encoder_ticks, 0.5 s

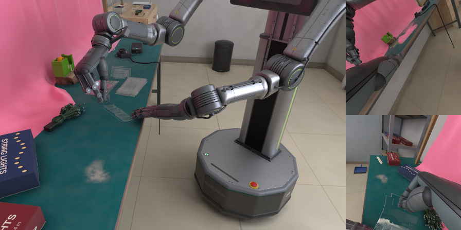R joints 40 9 71 28 -68 7, 809 -145 857, -1 35 -94, 99 13 4, 0, tips 17 47 149, 20 62 150, 8 53 76, -12 51 68, -26 49 62. L joints 29 -7 64 42 -71 -80, 653 -23 708, 14 -19 -97, -14 97 -21, 37, tips 66 -123 88, 32 -172 113, 5 -184 119, -21 -172 116, -47 -146 101. Torso joints 764. Camera 1132 518 1232, -59 -61 -52, -73 68 3
2500,2149,2852,2363,1278,2130,0,17,47,149,20,62,150,8,53,76,-12,51,68,-26,49,62,2381,1972,2773,2526,1237,1142,37,66,-123,88,32,-172,113,5,-184,119,-21,-172,116,-47,-146,101,764

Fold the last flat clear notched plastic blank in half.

2280,2103,3140,2306,1449,2086,0,18,60,145,21,54,147,8,53,76,-12,51,68,-25,49,62,2382,1971,2770,2517,1236,1145,35,67,-123,88,32,-171,115,6,-182,122,-21,-172,116,-47,-146,101,764
